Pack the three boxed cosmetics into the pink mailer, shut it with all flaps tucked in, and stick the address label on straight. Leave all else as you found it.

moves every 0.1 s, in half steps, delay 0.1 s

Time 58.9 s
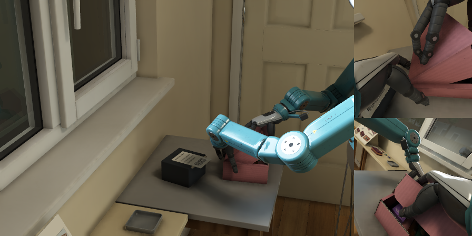C523 R571698643475592469405471489080t516503625i522598627m504597625e657678711 L549711642531595509528500404096t515510623i521396625m504396625e585661561

R504522501500498479500
R504512501t499505500i499498499m500497500 Li502502501
R507510501502500491500t499500500i499503498m500499501
Ri499503498m500498501
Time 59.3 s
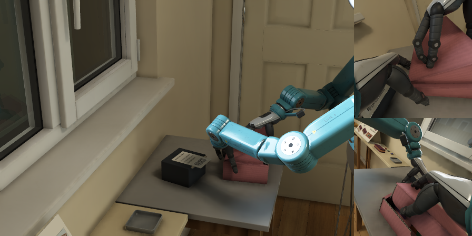C523 R572700643484593468403479488072t516506625i522592628m504594625e655678711 L549711642531595509528500404096t515510623i521396625m504396625e585661561

Ri499502498
hold
Rt499504500m500498500
hold
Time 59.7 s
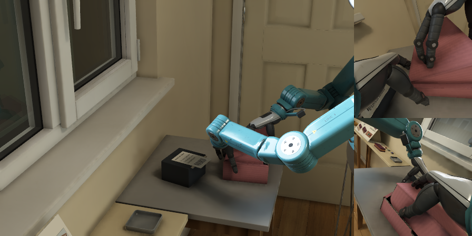C523 R573700643484594468403480488077t517503625i521594626m504596625e655678711 L549711642531595509528500404096t515510623i521396625m504396625e585661561

hold
R500510503501492493500
R500510506498488490500
R502510504498490490500
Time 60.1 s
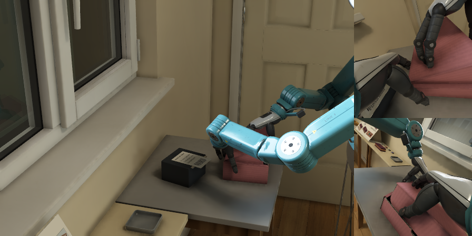C523 R573700643486594468403481487078t517503625i521595626m504597624e655677712 L549711642531595509528500404096t515510623i521396625m504396625e585661561

R502512501499496489500
hold
Rt498507500i500497500m500494501
hold
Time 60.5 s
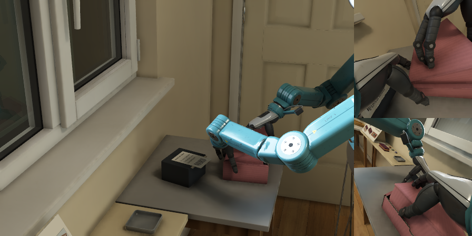C523 R573700644491594466403484483078t517503625i521594626m505597624e653676713 L549711642531595509528500404096t515510623i521396625m504396625e585661561

Rt498509500i500496500m500493501
Rt498510500i500496500 L500500500t500493501i500503501m500502500
R504512501499498492500t498506500i500498500m500494501 L492490494500504503500t500488501i500508501m500508500
R507512501498498487500t498500500i500501500m499497501 L486480488500506506500t500485501i500512501m500512500
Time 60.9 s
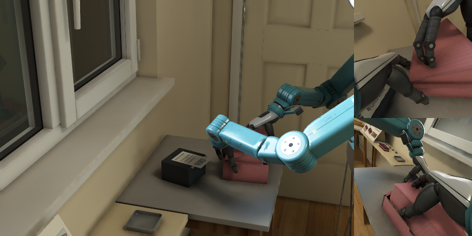C523 R573700644491594466403485483075t517504625i521591626m505597624e653676713 L548710641530595509527500404090t515504624i521398626m504399625e585661560

R509512502499498486500t498495500i500503500m499498501 L486472488501510511500t500488500i500512500m500512500
R507512501499498486500t498494500i500504500 L488470492500516516500t500488500i500509499m500512500
R506512500499498486500m499495501 L491466498499522523500t500487500i500510500m500512500
R504512501499500489500i500501500 L494464500498526530500t500486500i500511500m500512500
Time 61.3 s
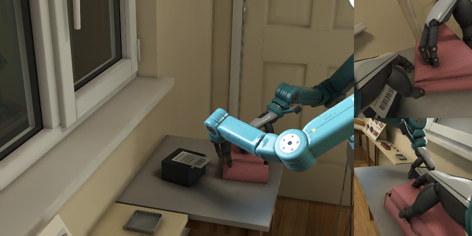C523 R574701644498593464402491483084t515498625i521595626m504600625e652675714 L545704640520598506516503401059t515488625i521413625m504415626e583658558

R503510500499500489500m499493501 L496460505499532538500t500489500i500512500m500512500
R503510500499500489500t500501500m499492501 L496456507498536546500t500491500i500512500m500512500
R502510501499500486500m499492501 L493456505494538553500t500498500i500512500m500505500
R502512501497500485500 L491464498492540556500t500498500i500506500m500506500
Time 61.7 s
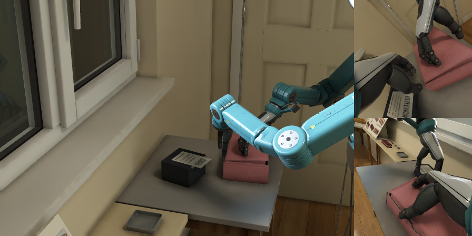C523 R575702644504593464402498483082t515498625i521595626m504596625e650674714 L543695640488599502490501400033t515476625i521429626m504429626e581654556

R500510500497500485500m500494501 L488472487488538558500t500500499i500501500m500501500
R500510500498500487500 L485484474485534558500t500492498i500504499m500504499
L483494465481532557500t500499500i500502500m500502500
R503504500 L482502456476532556500t500497499i500504499m500502499
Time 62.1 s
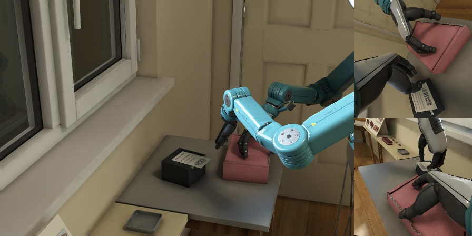C523 R574703644510592462402503483081t515499625i521595626m505594626e648673713 L539691637453588500470484406026t515473623i521432625m504432625e580652551

R502490504504496495500m499497500 L483510452473530553500t501491498i500508498m500504499
R497474513507490495500 L486514449472530552500t500500501i500501500m500501500
R487472531513478498500m500502500 L487518450469532552500t500497500i500502500m500502500
R481484550518464500500m500504500 L491522455466536552500t499506502i500495502m500498501
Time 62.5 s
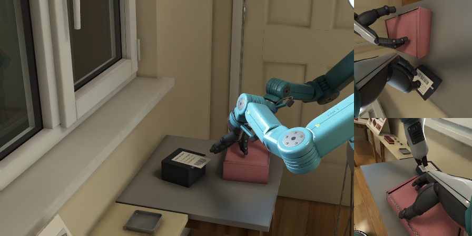C523 R574699646514593466403506478079t515499625i521595626m504591626e646672714 L535692626422563500462453420019t516470623i521437624m504435625e582650542

R480494561520454501500 L496526465463538550500t500504501i500496501
R480496564517450501500 L499528473463538547500
R480492561513448506500 L501530483464538546500
R482488561509446508500 L504532493465538541500
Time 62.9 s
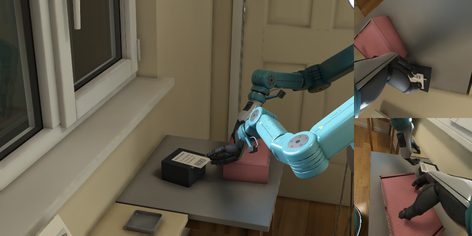C523 R570698661521597486418510444081t515499625i521595626m504595626e638660721 L533697619405529514468418451026t515474625i521433626m504433625e585651535

R484486562506446508500 L507536501464538540500
R483486567505446510500 L509538508464540540500
R486486569502446513500 L512536513465542538500
R489486569500448516500 L513532516466540537500
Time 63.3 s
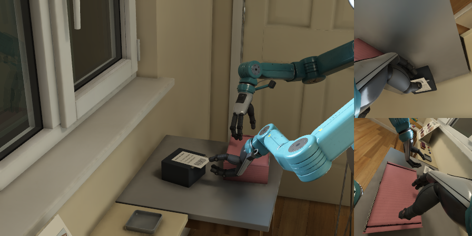C523 R566695675517599497445507417081t515499625i521595626m504595626e634654725 L535703622407508537485403483026t515474625i521433626m504433625e586653536

R489488559498456514500 L504524517473530529500
R491490545497466510500 L496516515480520520500
R495494527498480506500 L492506509489510509500
R498498512499490504500 L496502505496504505500
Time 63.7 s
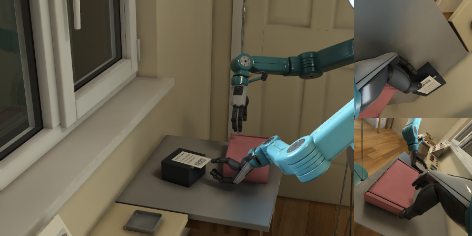C523 R564693685510599498466501406081t515499625i521595626m504595626e633651726 L535707625414500551499400499026t515474625i521433626m504433625e586654538

R500500503
hold
hold
L485500511500502500500t500493500i500506500m500505500
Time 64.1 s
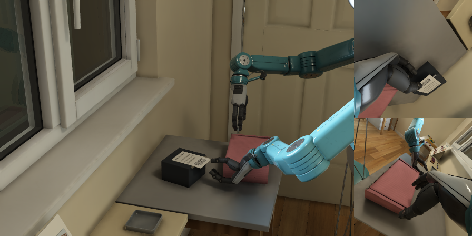C523 R564692686508600498469500405081t515499625i521595626m504595626e633650726 L535707625414500552500400500026t515474625i521433626m504433625e585655539

L471500522
L464500527t500494500i500506500m500506500
L467500524t500495500i500507500m500506500
L481500513t500495500i500506500m500505500
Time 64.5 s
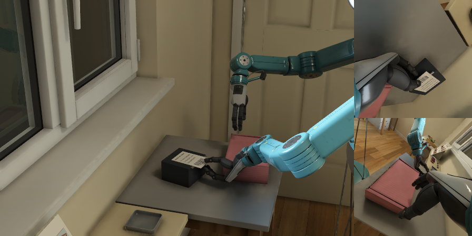C523 R564693686509600498469501405081t515499625i521595626m504595626e633650726 L528707630415499553501400500011t515466625i521440626m504440626e583654544

L493498505t500495500i500507500m500506500
Lt500495500i500507500m500506500
Lt500495500m500506500
Lt500498499i500503499m500501499
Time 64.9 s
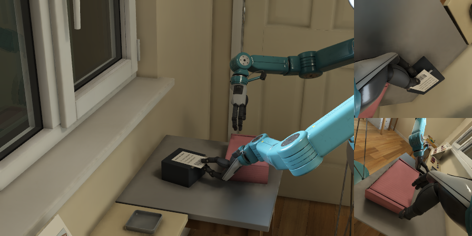C523 R564692686508600498469501405081t515499625i521595626m504595626e633650726 L528707631415499553501400500000t516462625i521447626m504446626e583654545

Lt500495498i500504498m500500499
Lt500491496i500506497m500501498
hold
Rt500502500i500498500m500498500 L501498498i499507497m500502499
Rt500508500i500493500m500492500 L500482500
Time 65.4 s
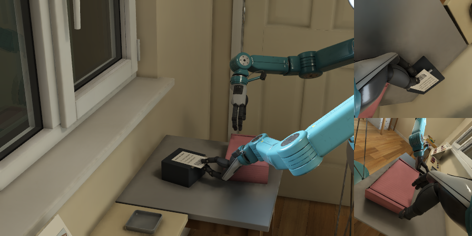C523 R564693686509600498469501405081t515499625i521595626m504595626e633651726 L527707631415499553501400500000t516460624i522448625m504448624e583654545

Rt500511500i500489500m500489500 L497460500
Rt500511500i500489500m500488500 L495440503498498499500
Rt500510500i500489500m500488500 L495432506500498497500i500506498e479458498
Rt500510500i500489500m500488500 L505434512498496496500
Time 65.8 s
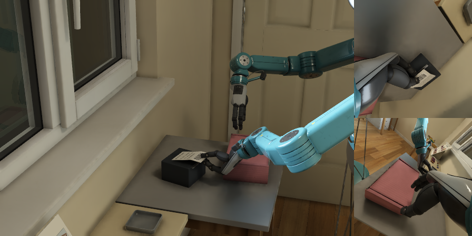C523 R564692686508600498469501405057t515510625i521583626m504582626e633650726 L527697631415501552499400500000t515460624i521449625m504447624e580648544

Rt500509500i500489500m500494500 L521444518498492493500
Rt500508500i500494500m500494500 L548458530496488492500
Rt500503500i500496500 L571472540496484489500
Rt500500499m500499500 L587484542495484488500
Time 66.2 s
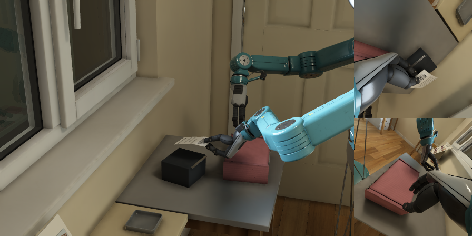C523 R564693686509600498469501405037t515520625i521572626m504573626e633650726 L531688635412505548495400502000t515460624i522449625m504447625e577644547

Rt500504499i500496499m500498499 L592494544495484488500
Rt500502500i500499500m500500499 L592500544495482490500
Ri500501500 L590502545496482492500
L589504544496484492500t502492498m500503499
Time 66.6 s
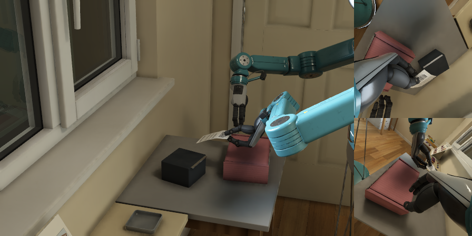C523 R564693686509600498469501405031t515523624i521569625m504570625e633650726 L552686645408515535486401504000t515460624i522449625m504447625e578650567

Ri500501500 L584506543496486492500
L580508542496488492500
L574506539498488493500
L556506529497492495500
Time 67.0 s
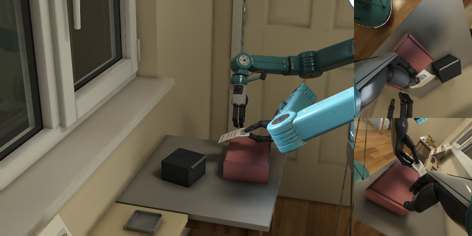C523 R564693686509600498469501405032t515523624i521570625m504571625e633650726 L570688653406521525479402505000t516460624i522449625m504448625e585656584

L539504520498494496500
L524504512500496497500
L516502509
L510502506
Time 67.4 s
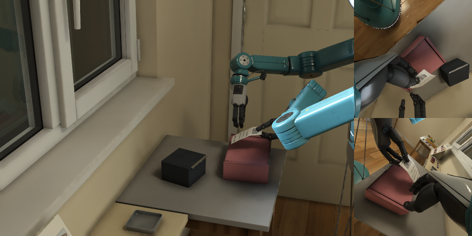C523 R564693686509600498469501405032t515523624i521570625m504571625e633650726 L578688657405524521477403505000t516460624i522449625m504448625e588657589

hold
hold
hold
L497518503504502498500
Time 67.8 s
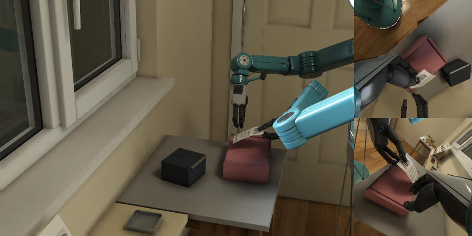C523 R564693686509600498469501405032t515523624i521570625m504571625e633650726 L579689658405524521477403505000t516460624i522449625m504448625e589657590

L496534505510504495500
L499540502506504490500
L503536500500502482500
L506526500497502476500
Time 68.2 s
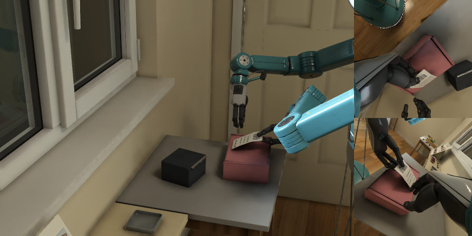C523 R564693686509600498469501405032t515523624i521570625m504571625e633650726 L578695658407528524472404502000t516460624i522449625m504448625e589659587

L507518498495500472500m500504498
L504512498493500471500
R500500497 L500508500492500469500
R496502481 L497504500493500471500
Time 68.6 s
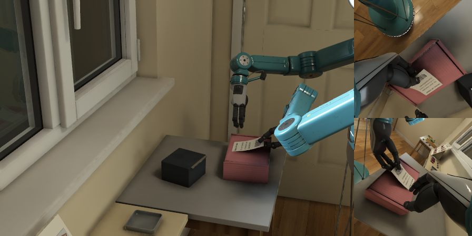C523 R564693686509600498469501405032t515523624i521570625m504571625e633650726 L580700658415547523453412506000t516460624i522449625m504448625e589660586

R491504458 L497502500493500471500
R488504443 L494502500493500471500
R487504434500498500500 L493500502493500471500
R486508433 L493500502493500471500
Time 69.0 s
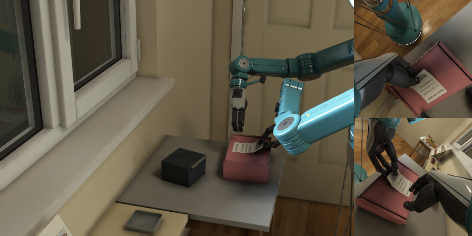C523 R562693675509600498469501405032t515523624i521570625m504571625e629652720 L579701658429568519433427510000t516460624i522449625m504448624e588659586

R486512433500498500500 L493498502495500469500
R490522447 L492498501493500471500e489482509
R493532462 L492498504493500471500e484474510
R496542481 L493498502495500478500e488478511
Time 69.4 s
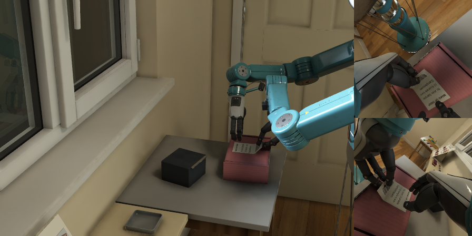C523 R560697664509600498470501405032t515523624i521570625m504571625e626653715 L579701658443581516420441513000t516460624i522449625m504448624e587657588

R499542492 L496498502497500485500
R500530500 L497500500
R500518500 L498502499500500497500
Rm500500501
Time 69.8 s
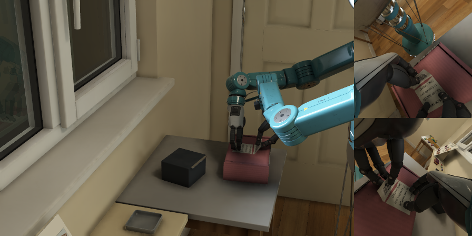C523 R559704662509600498470500405032t515523624i521570625m504570624e626656711 L578701659452586515415450514000t516460624i522449625m504448625e586654589

hold
R500500503
R506496502
R518492500m500502502e510498519
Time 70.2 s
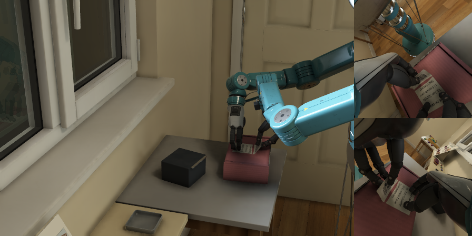C523 R560703662508600498470501405032t515523624i521570625m504570625e626656712 L578702659452586515415450514000t516460624i522449625m504448625e586654589

R532492493m500501501 L500500500
R539498491m500500499
R539506491m500499499
R525512495
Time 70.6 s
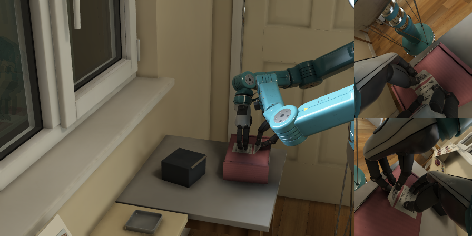C523 R566703661508600498470501405033t515523624i521570625m504571625e629657715 L578702658452586515415450514000t516460624i522449625m504448625e586654589

R508514499
R500512500
hold
hold
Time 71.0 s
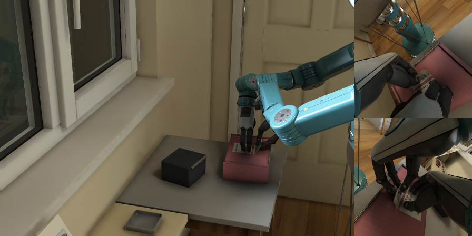C523 R568704660508600498470500405032t515523624i521570625m504569624e632659716 L578702658452586515415450514000t516460624i522449625m504448625e586654589

Lt501494498i499504499m500503499
Rm500502502 Lt500498499i500501499m500501499
Lt500501500i500499500m500499500
Rt500501500 Lt500501500i500498500
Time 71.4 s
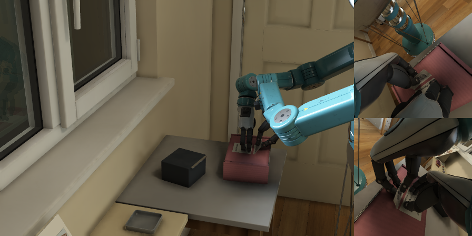C523 R568704660508600498470500405032t515523624i521570625m504569624e632659716 L578702658452586515415450514000t516461624i522449625m504448625e586654589

Rm500503502 Lt500502500i500498500m500498500
Lt500503500i500497500m500498500
Lt500506500i500492500m500494500
Rm500504503 Lt500510500i500484500m500488500
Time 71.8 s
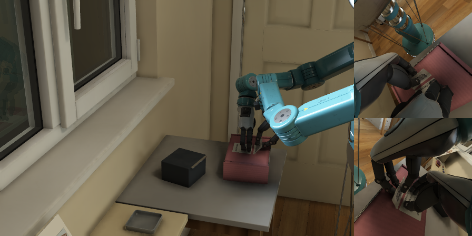C523 R568704660508600497470500405031t515524624i521570625m504569624e632659717 L578702658452586515415450514003t515463624i522446625m504445625e586654589

Lt500514500i500480499m501481499
Lt500513500i499477498m501483498
Rm499505503 Li499481498m501485498
Rm499506503 Li499486499m500497501
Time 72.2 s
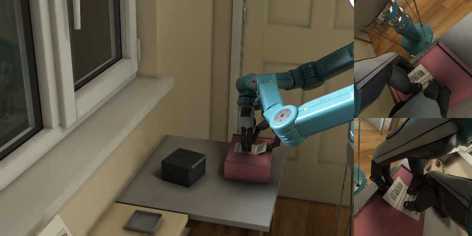C523 R568704660508600497470500404030t515524624i521570625m505568625e632659717 L578702658451586515415449514038t515478624i521426624m505424624e586654589

hold
Rm499507502 Li499495501m499504502
Li500497501m500503500
Rm499508502 Li500499502
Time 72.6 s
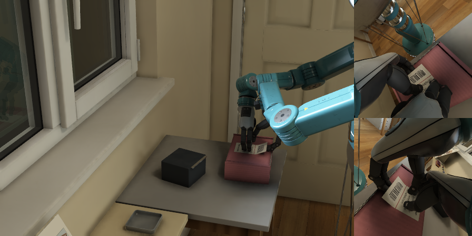C523 R568704660508600497470500404031t515524624i521570625m504568625e632659717 L578701658452586515415450514044t515480624i520419623m504424625e586654589

L501504498i500500502
Rm499508503 L504504498i500501501m500501500
Rm499508503 L508504496i500501501
Rm499509503 L514502496i501500501
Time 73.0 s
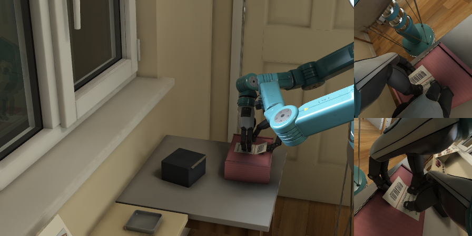C523 R568704660508600497470500404031t515524624i521570625m504569625e632659717 L580701658452586515415450514041t515481624i520423625m504425625e586654589

R499508502 L517498496i501500501e494494495
R499500502 L519486493e485482493
R502490501m499509503 L520472486i500501500e476474488
R519486496 L515462470499500502500i500503499e471470475
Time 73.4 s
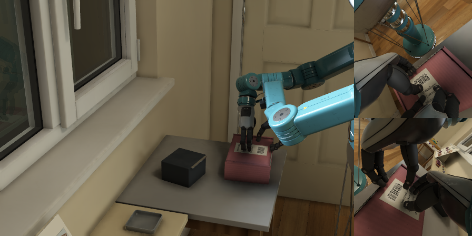C523 R568703660508600498470500405033t515524624i521570625m503574626e632658717 L583699657452586515415450514041t515481624i521423626m504426625e585653588

R538488493m500499500 L508458454500500506500e465464460
R547498490m501494498 L501462438501500511500e465464442
R545508491m501493498 L492470423502500520500
R529518491 L484476413502500523500
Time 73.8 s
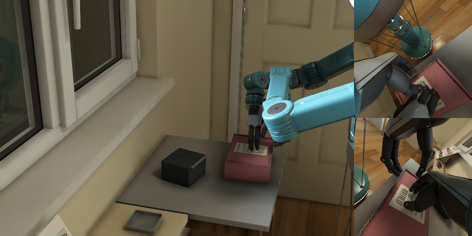C523 R576702659508600498470501405033t515524624i521570625m504574626e636659720 L584691646446583516418444514040t515481624i521426625m504426625e578646580

R511520496 L478478411502500525500
R503514500 L475480408502500525500
L474480410502498525500
L475484427502498520500
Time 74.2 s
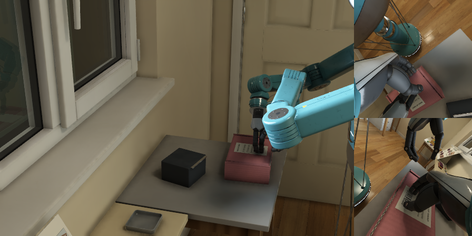C523 R578704658508600498470500405031t515524624i521570625m504570625e639661721 L579685625430569518432428512040t515481624i521426625m504426625e574642557

L480490446501500514500
L487494466499500510500
L492496478
L495498490
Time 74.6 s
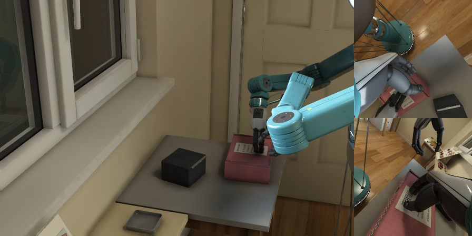C523 R578704658508600497470500405032t515524624i521570625m504570625e639661721 L576683616425563518438422511040t515481624i521426625m504426625e575640548

hold
hold
Rm500501501 L500500500
R500504503t500497500i500503500m500504501
R500498503t500491500i500508500m500511501
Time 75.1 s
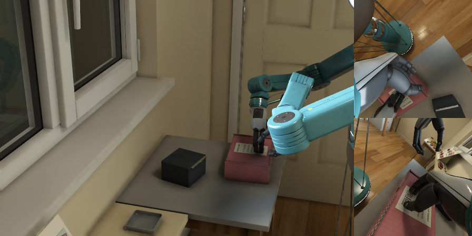C523 R578704658508600497470500405032t515524624i521571626m504570625e639661721 L575683616425563518438423511040t515481624i521426625m504426625e575640548

R499488504t500486500i500513500m500518501
R497468516m500518500
R494450535m500506500
R490446562m500498500
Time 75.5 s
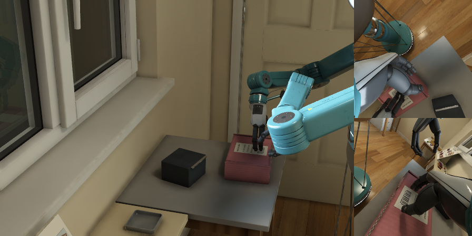C523 R578698662509600498470501405061t515510625i521584626m504589626e638658724 L575683615425563518438423511040t515481624i521426625m504426625e575640548

R484450584m500496500
R481458597
R483462601
R483468604m500499500
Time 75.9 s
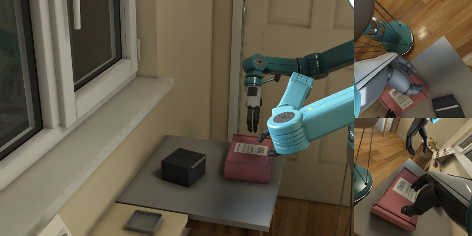C523 R574689681508600498470500405060t515509624i521584626m504585626e640652731 L575683616425563518438423511040t515481624i521426625m504426625e575640548

R483470601
R483476588
R486482572
R491488548
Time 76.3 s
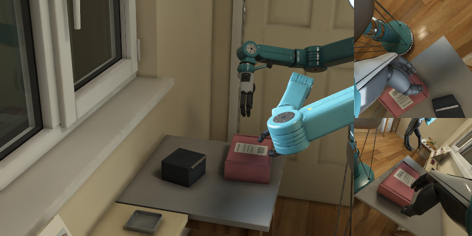C523 R571683700509600498470500405060t515509624i521584626m504584626e640646734 L575683616425563518438423511040t515481624i521426625m504426625e575640548

R495494527
R497498513
hold
hold
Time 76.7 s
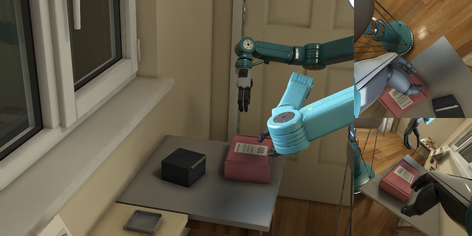C523 R570683704509600498470501405060t515509624i521584626m504584626e639645735 L575683616425563518438423511040t515481624i521426625m504426625e575640548

hold
hold
R500500500
hold
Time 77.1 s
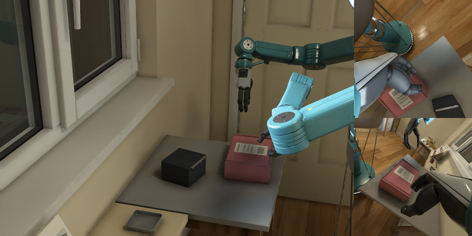C523 R570683703509600498470501405060t515509624i521584626m504584626e639645735 L575683616425563518438423511040t515481624i521426625m504426625e575640548

hold
hold
hold
hold
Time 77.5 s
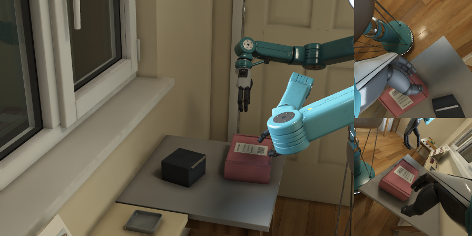C523 R570683703509600498470501405060t515509624i521584626m504584626e639645735 L575683616425563518438423511040t515481624i521426625m504426625e575640548

done
